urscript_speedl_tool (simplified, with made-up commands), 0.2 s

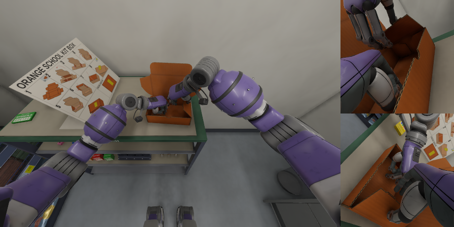R 51 395 377, 26 91 34, -96 21 17, 44, tips 14 16 124, 21 74 125, 4 74 125, -12 74 121. L -28 481 387, 28 95 16, -82 32 -47, 0, tips 21 -44 80, 19 -39 120, 6 -44 75, -10 -40 66. Base. Head 0 52. Camera 1384, 0 79 62, 100 0 0

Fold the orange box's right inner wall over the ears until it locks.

right: speedl(in_tool([-0.033, -0.029, -0.088, 0.00, 0.00, 0.00]), a=5)
right: rq_move(142)
right: set_thumb([-0.002, -0.006, -0.001])
right: set_index([0.000, 0.000, 0.000])
right: set_middle([0.000, 0.000, 0.000])
right: set_ring([0.000, 0.000, 0.000])
left: speedl(in_tool([0.000, 0.000, 0.000, 0.00, 0.00, 0.00]), a=5)
left: rq_move(255)
left: set_thumb([0.000, 0.000, 0.000])
left: set_index([0.000, 0.000, 0.000])
left: set_middle([0.000, 0.000, 0.000])
left: set_ring([0.000, 0.000, 0.000])
set_base([0.000, 0.000, 0.00])
set_head([0.00, 0.00])
